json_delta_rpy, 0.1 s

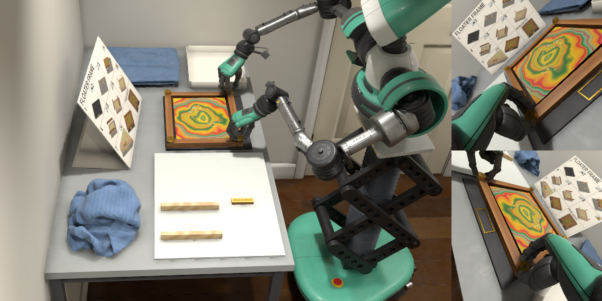R 480 -380 48, -1 0 -100, 82 57 -1, 17, tips 15 30 125, 24 61 126, 6 63 126, -10 40 64, -21 39 58. L 485 -86 49, 1 0 -100, -99 17 -1, 17, tips 15 -30 124, 24 -63 126, 6 -62 125, -10 -40 64, -21 -39 58. Base. Camera 820 1509 1300, -14 -76 -63, -99 12 7

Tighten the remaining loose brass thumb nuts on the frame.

{"right": {"rotation": {"roll": -0.2, "pitch": -0.4, "yaw": -7.1}, "grip": 0.02, "ring": {"ring_x": 0.0, "ring_y": 0.0, "ring_z": -1.7}}, "left": {"position": {"x": -0.4, "y": -0.1, "z": 0.0}, "rotation": {"roll": 0.1, "pitch": -0.1, "yaw": -7.2}, "grip": 0.02, "thumb": {"thumb_x": 0.2, "thumb_y": 1.0, "thumb_z": -0.2}, "index": {"index_x": -0.5, "index_y": 0.9, "index_z": -1.0}, "ring": {"ring_x": 0.0, "ring_y": -0.5, "ring_z": -1.7}}}
